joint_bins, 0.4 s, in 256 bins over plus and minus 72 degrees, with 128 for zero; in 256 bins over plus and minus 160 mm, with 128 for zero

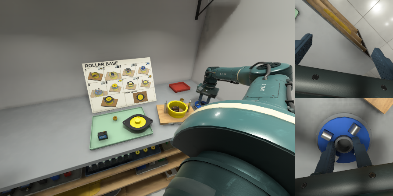R joints 54 98 -81 58 -71 70 -134, 227 -747 35, -1 0 -100, 100 2 -1, 32. L joints 104 25 -70 89 -77 115 -111, 443 98 324, 0 0 -100, 0 100 0, 110. Torso joints 349. Base. Head -48 35. Camera 89 -66 495, 55 -61 -57, -74 -67 0

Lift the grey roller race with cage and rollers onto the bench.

127 126 125 126 131 125 127 0 128 128 128 128 128 128 128 255 128 128 128 128 128 128
